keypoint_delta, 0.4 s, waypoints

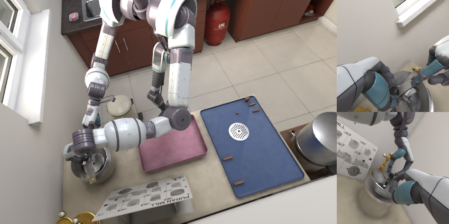R -508 953 435, -11 91 -41, -27 -42 -87, 0, tips 45 96 117, 40 137 149, 8 50 80. L -517 903 292, 2 100 0, 100 -2 8, 34, tips 21 -31 153, 30 -85 155, 6 -86 154. Base. Camera 1113, -8 86 50, 100 9 0

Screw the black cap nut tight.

R500500500500499500500499500t500500500i500500500m500500500 L496499500479500542519498455t500500500i500500500m500500500 B500500500
